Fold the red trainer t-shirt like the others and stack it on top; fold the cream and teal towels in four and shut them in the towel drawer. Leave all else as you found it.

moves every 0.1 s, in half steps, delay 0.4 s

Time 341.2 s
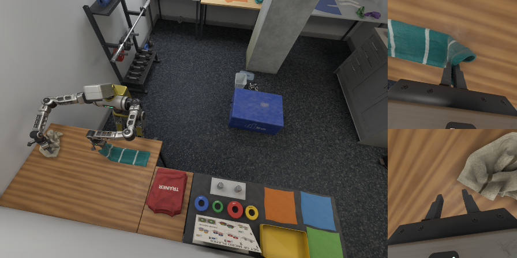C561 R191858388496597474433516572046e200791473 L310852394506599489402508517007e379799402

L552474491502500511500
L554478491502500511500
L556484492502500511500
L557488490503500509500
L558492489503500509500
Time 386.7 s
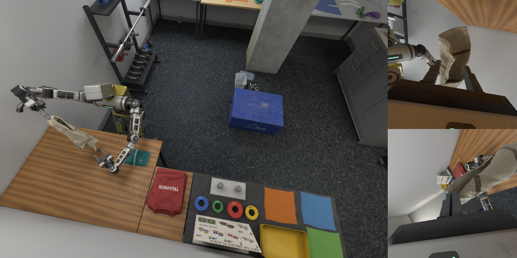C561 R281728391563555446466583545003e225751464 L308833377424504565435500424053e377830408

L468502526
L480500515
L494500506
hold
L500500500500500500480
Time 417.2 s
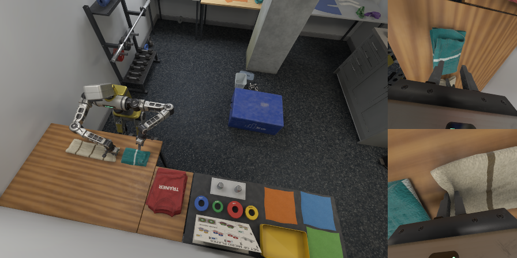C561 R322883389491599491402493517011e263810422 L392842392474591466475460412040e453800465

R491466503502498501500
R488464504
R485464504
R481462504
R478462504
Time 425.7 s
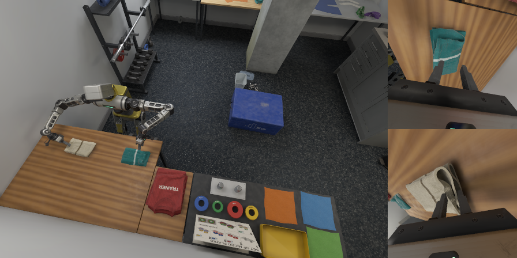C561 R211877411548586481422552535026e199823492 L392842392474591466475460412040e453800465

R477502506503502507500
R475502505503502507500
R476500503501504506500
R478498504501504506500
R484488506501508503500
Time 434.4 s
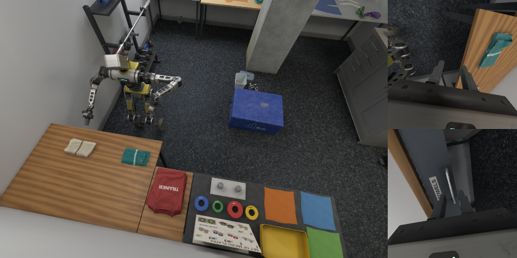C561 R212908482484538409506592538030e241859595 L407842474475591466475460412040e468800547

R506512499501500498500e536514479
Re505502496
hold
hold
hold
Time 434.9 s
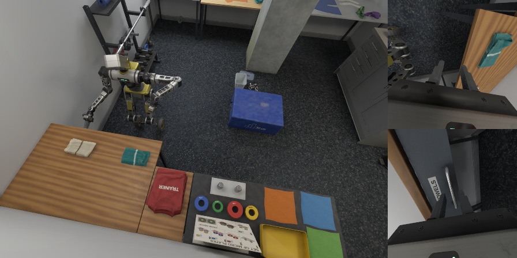C561 R212911477484531406505595531030e263873583 L407843474475591466475460412040e468800547

R498498499
R498496499e509502494
Re510502492
R500500500
hold
hold
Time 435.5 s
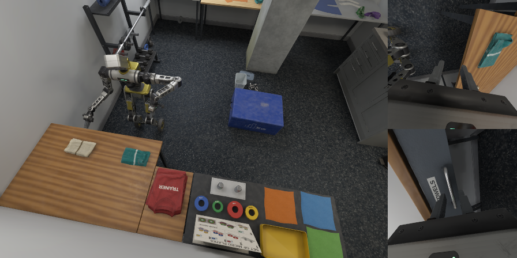C561 R212911477484531406505595531030e263873583 L407842474475591466475460412040e468800547

hold
R501500496
R499500494
hold
hold
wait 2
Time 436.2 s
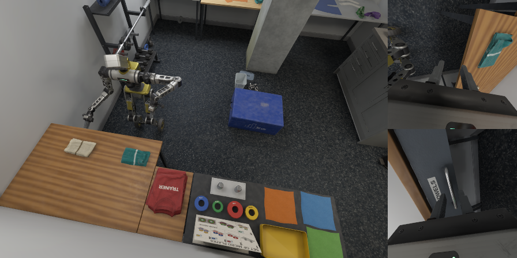C561 R212910477484531406505595531030e264873582 L407842474475591466475460412040e468800547

hold
R502502501
hold
hold
hold
R500500500500500500488
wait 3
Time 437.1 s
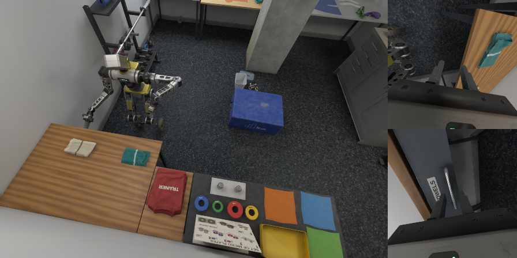C561 R212911476484531406505595531030e264873581 L407842474475591466475460412040e468800547

R500500500500500500482
hold
hold
hold
hold
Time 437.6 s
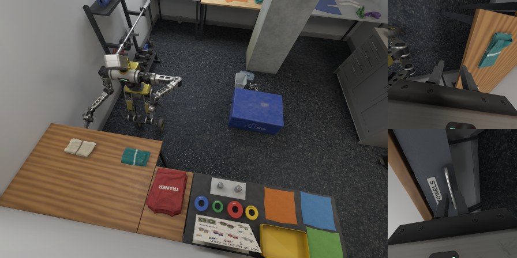C561 R212911476484531406505595531004e264873581 L407842474475591466475460412040e468800547

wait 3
R501500496511500498510
R500498493522500496515
R498496492527500496500
R498498492527500496508
R498498492526500493500
R497498493526502493507
R496498495528502495500
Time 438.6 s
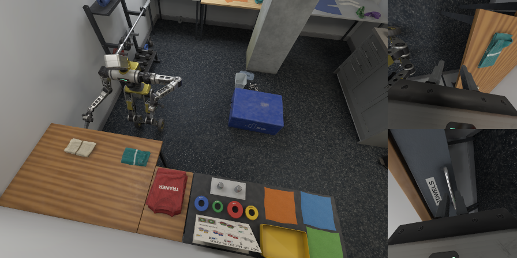C561 R212910475484541410507591541015e258871583 L407842474475591466475460412040e468800547

R497498493527500496500
R498500496517500497500
hold
hold
hold
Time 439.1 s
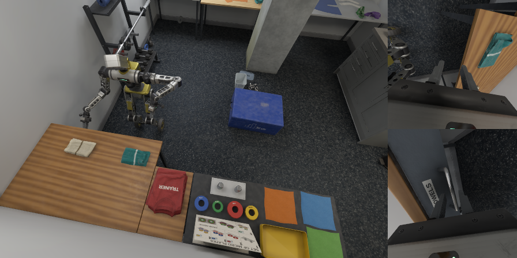C561 R211910473486563423511578562030e255870576 L407842474475591466475460412040e468800547

R501502498
R499504494
R498506492
R498508492
R499508490
R499506490
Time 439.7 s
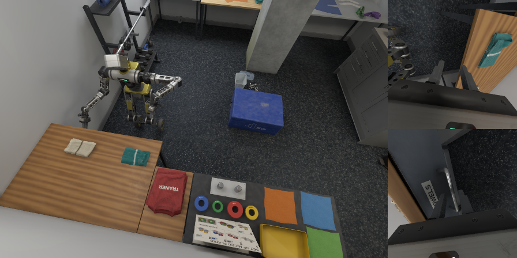C561 R211910473487567427512574566030e255870575 L407842474475591466475460412040e468800547

R498506492
R497508493
R498508492
R498508492
R500508493
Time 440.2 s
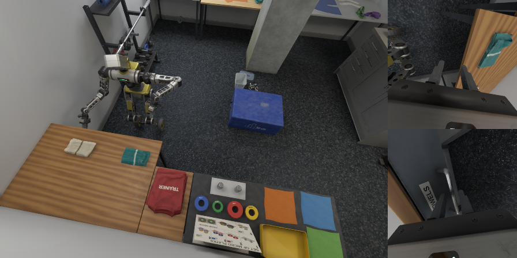C561 R211912470487567427512575566030e254869572 L407842474475591466475460412040e468800547

R500508493
R499508490
R499506490
R499504494502498501500
hold
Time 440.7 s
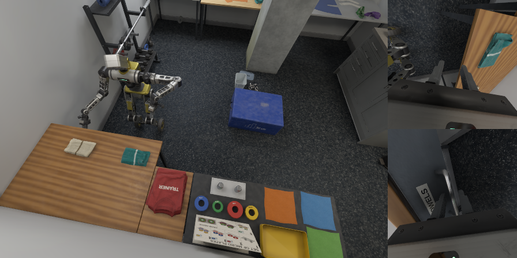C561 R210914468487567427512575566030e254869570 L407842474475591466475460412040e468800547

R498500499500500500500
hold
R500500500500500500488
hold
R500500500500500500481
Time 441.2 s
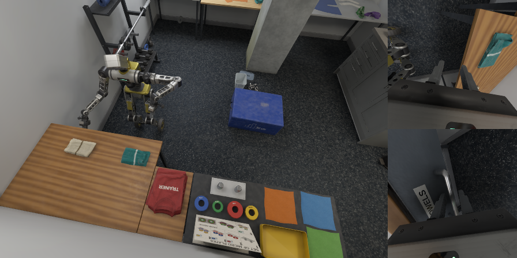C561 R210915467487567427511574566030e253868568 L407842474475591466475460412040e468800547

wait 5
R500498500
R501498503
R501498506
R501498510
R502498516
R504498522
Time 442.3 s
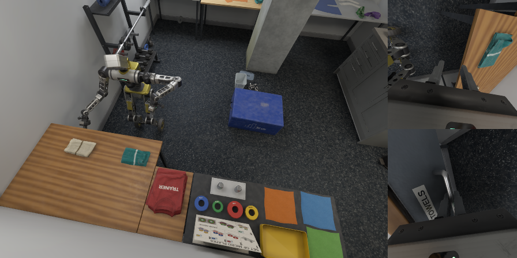C561 R210916467488567427511574566010e253869568 L407842474475591466475460412040e468800547

R506498531
R508498539
R508498542
R508500546
R510500550
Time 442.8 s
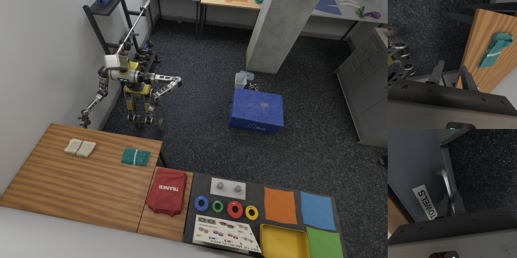C561 R210916468488567426511575566010e254869571 L407843474475591466475460412040e468800547

R511500556
R510500560
R511500563
R512500564
R512500564
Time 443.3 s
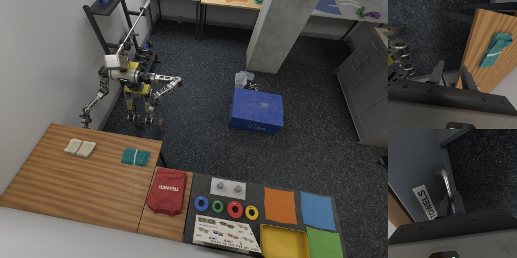C561 R211916475487566426510575566010e254870578 L407843474475591466475460412040e468800547

R514500565
R514500565
R514500565
R514500565
R514502565
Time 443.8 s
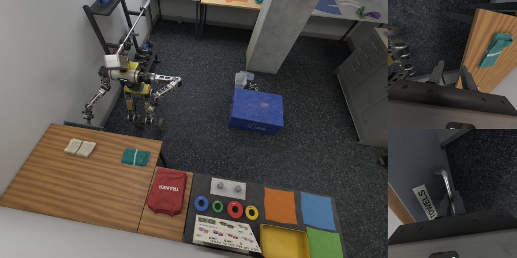C561 R214916488487566426510575565010e256869591 L407843474475591466475460412040e468800547

R514502565
R514502565
R515502563
R515502561
R514502558
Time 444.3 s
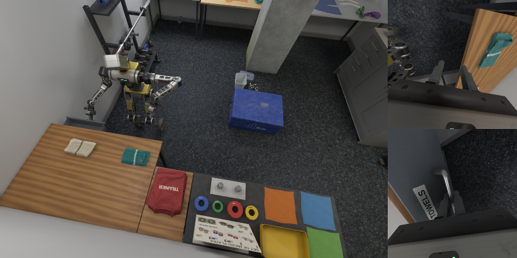C561 R216916503487566426510575565010e259865607 L407843474475591466475460412040e468800547

R513502552
R513502545
R510502538
hold
R508502520
